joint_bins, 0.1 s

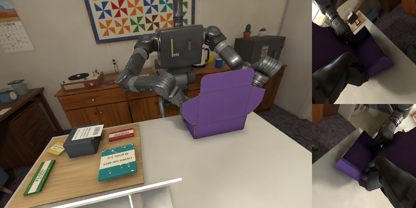R joints 60 30 -52 77 87 -78 -56, 526 -116 59, 7 0 -100, 1 100 0, 7, tips 15 31 124, 15 63 126, 6 43 74, -10 41 67, -21 39 60. L joints 48 20 -29 81 68 -91 -55, 520 110 60, 7 1 -100, -7 100 0, 7, tips 15 -32 125, 15 -64 125, 7 -44 74, -10 -40 66, -21 -39 59. Torso joints 340. Base. Camera 1023 -314 458, -87 9 -49, 16 98 -10

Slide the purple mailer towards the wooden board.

128 128 128 128 128 128 128 0 128 130 128 128 126 127 128 128 128 128 128 128 128 128 128 128 128 128 128 128 128 128 1 128 126 128 127 130 128 128 128 128 128 128 128 128 128 128 128 128 128 128
